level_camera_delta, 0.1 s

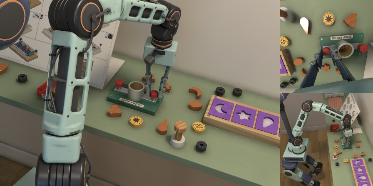R 120 800 1020, 0 100 0, -98 0 20, 27. Camera 1794, 6 62 78, 100 -9 0

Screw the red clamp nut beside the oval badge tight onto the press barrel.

R501501499500549500473
